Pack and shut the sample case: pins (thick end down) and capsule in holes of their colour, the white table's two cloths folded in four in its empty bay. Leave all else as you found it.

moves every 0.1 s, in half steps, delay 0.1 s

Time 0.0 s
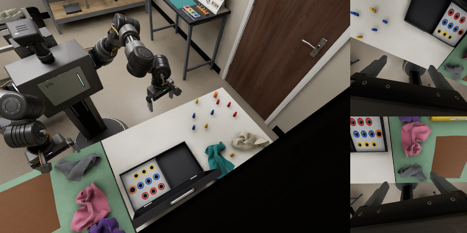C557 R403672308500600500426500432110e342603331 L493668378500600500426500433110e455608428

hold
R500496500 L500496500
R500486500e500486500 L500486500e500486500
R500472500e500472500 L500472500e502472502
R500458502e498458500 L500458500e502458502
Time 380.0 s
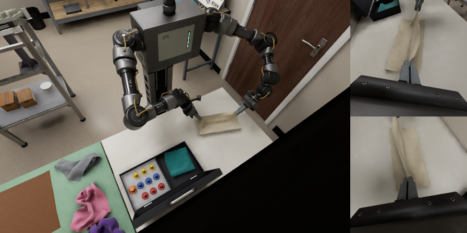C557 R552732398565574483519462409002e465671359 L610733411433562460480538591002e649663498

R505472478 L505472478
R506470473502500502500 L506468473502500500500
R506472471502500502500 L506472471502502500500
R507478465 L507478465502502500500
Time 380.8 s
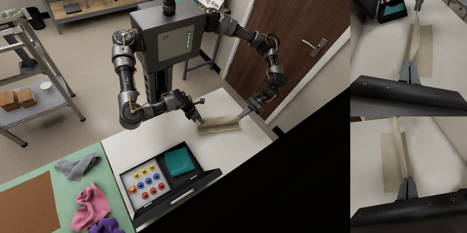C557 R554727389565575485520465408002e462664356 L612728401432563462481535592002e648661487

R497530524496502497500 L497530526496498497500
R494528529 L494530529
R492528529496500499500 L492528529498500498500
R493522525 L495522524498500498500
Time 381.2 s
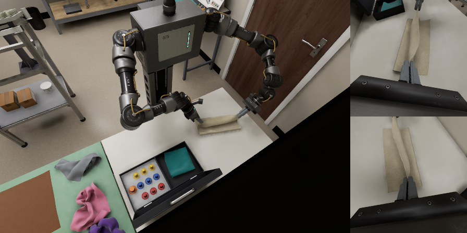C557 R553733394565574483519463409002e462671358 L611734407433563460480537591002e648664493

R496516518 L496516518498500498500
R499508510 L499506510
hold
hold
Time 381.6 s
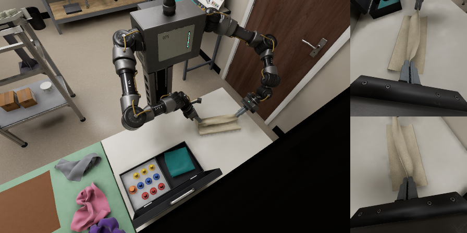C557 R552735397565574483519463409002e463674359 L611736409434563460481537591002e648665495

hold
R501492496 L501494496
R501484492 L501486492
R502472486502500500500 L504474486502500502500
R503464480504500501500 L505464480504500503500
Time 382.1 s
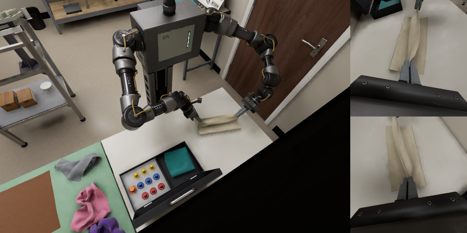C557 R553731395565574484519463409002e463671358 L611733407433563460480536591002e648664494

R503458474506500501500 L505456474506502503500
R504456470506500501500e498446484 L506454471506502503500
R505456466508500503500 L509456465505502505500
R507458463508500503500 L509458463507500505500
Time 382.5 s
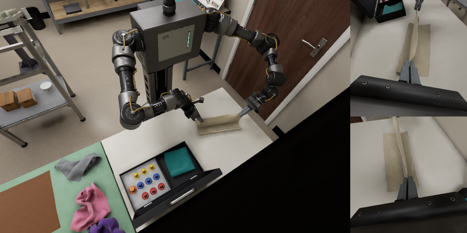C557 R554723389564576487520468407002e462661355 L613724401431563464480532593002e648659487

R509462461510500503500 L509460461509500505500
R508464459510500501500 L508464459509502505500
R508468455510500501500 L508470455509502507500
R508474453510500501500 L508478453509502507500
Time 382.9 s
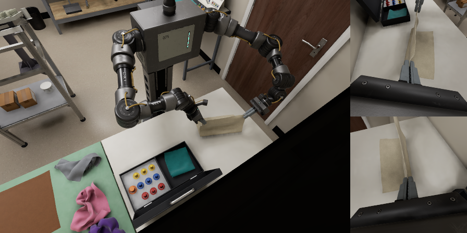C557 R555717381563577492520474406002e459654353 L614718394428562468480526594002e645654476

R510482453510500501500 L510482453509502505500
R510488455508500501500 L510488457507500505500
R507492465506500501500 L506492467505500505500
R505494478504500501500 L503496478504500503500
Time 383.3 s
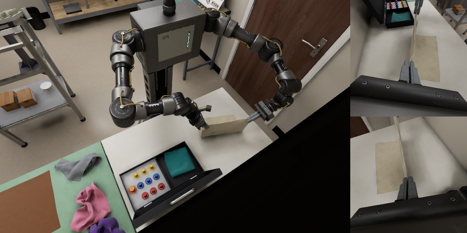C557 R557714372562578497521480404002e456652352 L616715384425560472479520596002e639650461

R501498490 L504496488
hold
R500500500
hold
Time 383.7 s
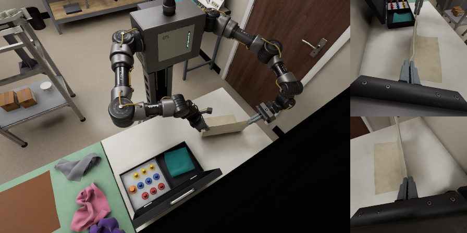C557 R557714371562578497520480404002e456652352 L617715384426561472479520596002e637649458

hold
hold
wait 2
R500504502498500500500 L500504502498500500500
R499510504494500499500 L499510504494500499500
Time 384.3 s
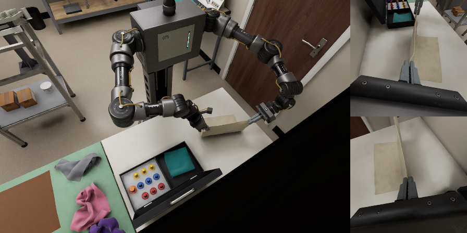C557 R557714371562578497520479404002e456652352 L616715384426560471479520596002e637650458

R496520512490500499500 L496520512490500499500
R495526520486500496500 L495528520488500496500
R494530529486500496500e505522505 L494530527487500494500
R494530533486500496500 L494528533487500494500
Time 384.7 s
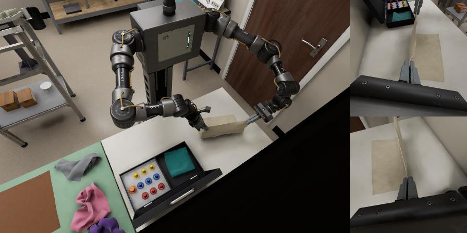C557 R557719374564577491520472406002e457656353 L616720387427560467480527594002e641655467

R493528535488500498500 L493528535487498494500
R491528537490500499500 L493528537488498496500
R491528537490502499500 L493528537492498497500e517518557
R491528537492500497500 L491526537495500495500
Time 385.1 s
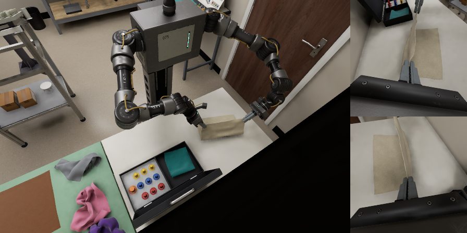C557 R555725383565575484519464409002e459662355 L614727395430560461480535591002e645660479

R493528537 L491526537497500494500
R491526535498500500500 L491524537497498494500
R494520529 L494520529
R495514522 L497514522500498498500
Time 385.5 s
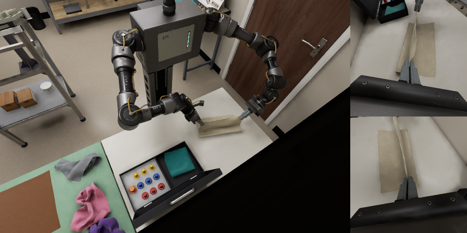C557 R554730389565574483519463409002e461668357 L613731401432561460481538591002e647663488

R498506512 L498508512
L497502504
hold
hold
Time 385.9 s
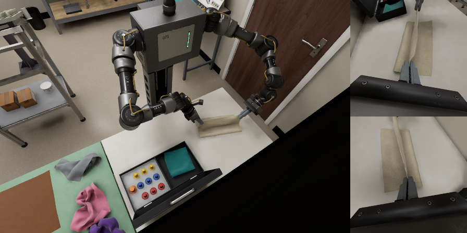C557 R553731390565574484519463409002e461669357 L612732403432562460480537591002e648663489

hold
R500500500498500500500
hold
R498500502 L500500502498500498500
R497504508498500500500 L499504506
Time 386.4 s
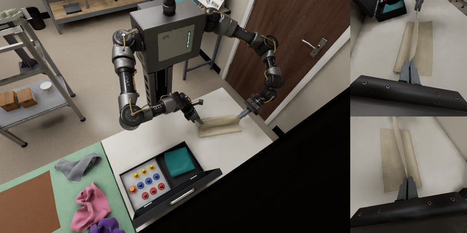C557 R553730390565574483519462409002e461669357 L612732403433562460480537591002e648663489

R496508514496500499500 L498508514496500497500
R497514524494502499500 L495514522495500495500
R494520529492502497500 L494520527493498493500
R492524533490502497500e508534515 L494524529491498491500
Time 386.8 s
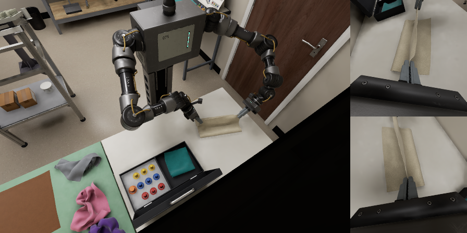C557 R552734395566572479518458411002e463673359 L612735407435563457481542589002e648664494

R492526533490500499500 L492526529491498491500
R494526529490500499500 L492526527491496489500
R495526526492502499500 L495526524493496489500
R495522520494502497500 L498520518495496491500
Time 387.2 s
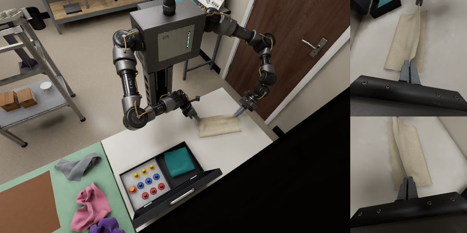C557 R551739401566571475517453413002e464680362 L610740412441565452483547586002e649667502

R496514514496500497500 L496514512497498494500
R497508506496500499500
R500500502498500500500 L500502502
hold
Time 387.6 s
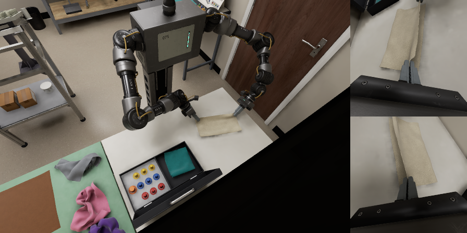C557 R551741402567570473517451414002e463682363 L610742413443566451483548586002e649667504

hold
hold
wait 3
R500500500500500500516 L500500500500500500516
hold
